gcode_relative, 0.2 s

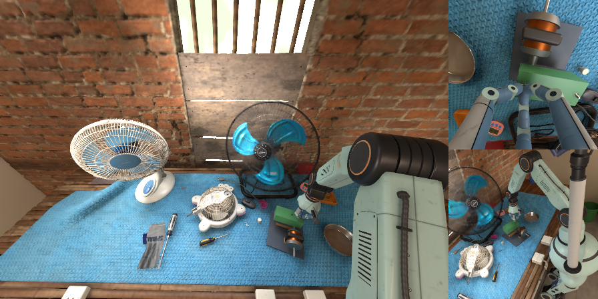R 458 -171 857, -1 0 -100, 63 78 -1, 0, tips 0 -9 145, 6 4 145, -6 5 145. Base. Camera 57 211 1569, 80 1 -60, 1 -100 0

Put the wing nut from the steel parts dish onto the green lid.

G91 G1 X0.2 Y-0.6 Z-0.1 A-0.1 B0.0 C-23.9 S0.0
M100 (thumb) 0.0 -1.1 0.2
M100 (index) 1.0 0.4 1.0
M100 (middle) -1.0 0.4 0.5
